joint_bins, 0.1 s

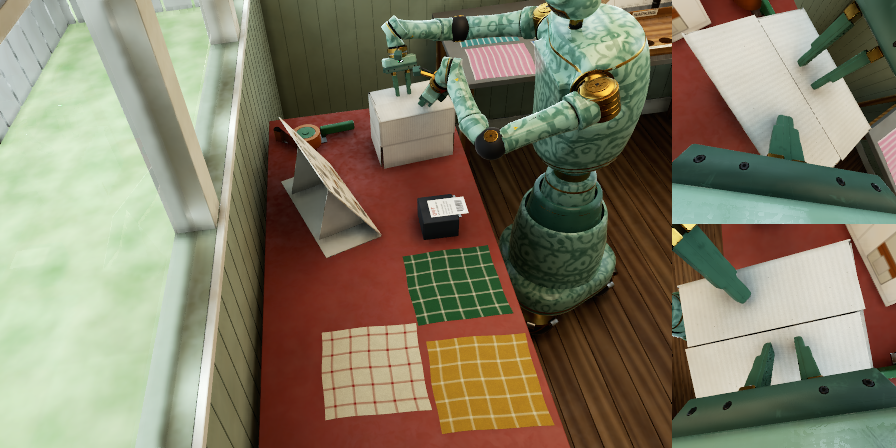R joints 84 29 -55 72 132 -122 -17, 581 -157 215, -6 41 -91, 99 17 1, 30. L joints 82 13 -68 99 86 -92 75, 525 -78 216, 37 -47 -80, -57 -79 21, 0. Torso joints 294. Base. Camera 743 1640 1353, 6 -72 -70, -99 3 -11

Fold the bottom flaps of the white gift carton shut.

128 128 128 128 128 128 128 69 128 128 128 128 128 128 128 0 128 128 128 128
